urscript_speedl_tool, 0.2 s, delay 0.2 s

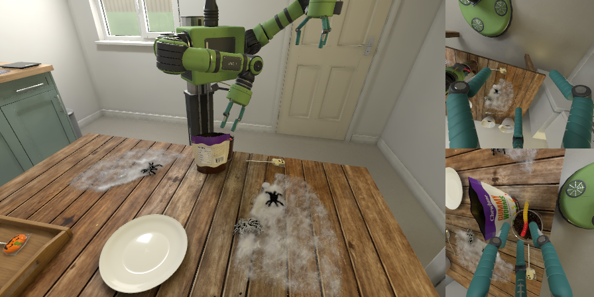R 17 350 721, -37 87 -31, -39 16 91, 40. L 329 96 854, 0 100 0, 84 0 54, 102. Camera 1253, 0 53 85, 100 0 0

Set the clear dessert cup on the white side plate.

speedl(in_tool([-0.007, -0.001, -0.011, 0.02, 0.43, 0.49]), a=5) # right
rq_move(89) # right
speedl(in_tool([0.000, 0.000, 0.000, 0.00, 0.00, 0.00]), a=5) # left
rq_move(0) # left
